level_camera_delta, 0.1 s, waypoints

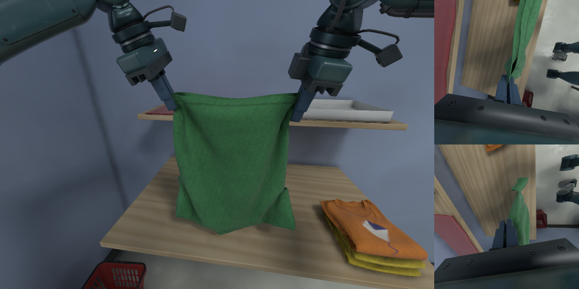R 169 88 357, -9 94 33, -13 32 -94, 3. L -104 71 393, 32 91 26, -14 32 -94, 3. Base. Head 8 24. Camera 1291, 0 41 91, 100 0 0

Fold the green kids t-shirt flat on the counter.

R500500485500501500499 L500500485499500500497 B514501500 E497505
